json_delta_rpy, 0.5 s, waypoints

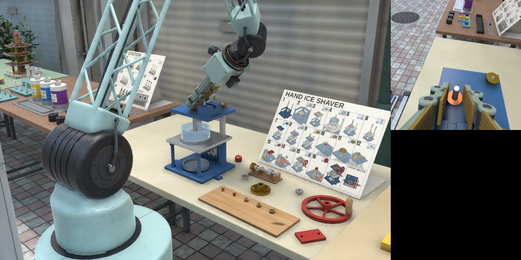R 300 -614 271, 71 0 -70, 0 -100 0, 29. Base. Camera -679 415 686, 65 -68 -35, -73 -68 -3

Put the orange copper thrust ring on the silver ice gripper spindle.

{"arm": {"position": {"x": -0.3, "y": 0.4, "z": -6.4}, "rotation": {"roll": -0.1, "pitch": 0.1, "yaw": -0.1}, "grip": 0.13}, "base": {"forward": -0.5, "left": -0.1, "turn_left": 0.0}}
